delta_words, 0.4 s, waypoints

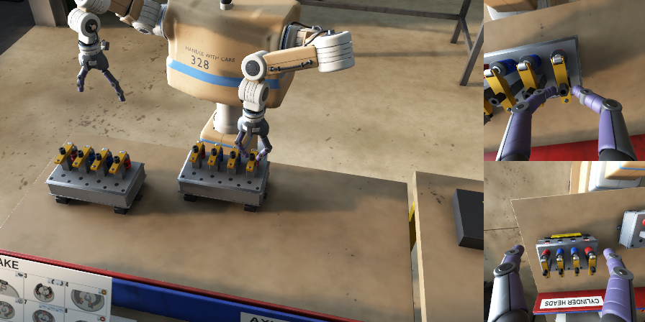R -434 844 1214, 0 100 0, 94 0 -34, 126, tips 0 -74 146, 0 74 147. L 39 960 1054, 0 100 0, 94 0 -35, 25, tips 0 21 146, 0 -20 147. Base. Camera 1142, 0 68 73, 100 -1 0

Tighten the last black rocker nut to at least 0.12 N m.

R right 0 tipaway 0t500500500i500500500 L up 1 away 2 ccw 39 close 1t500499500i500500500 B500500500
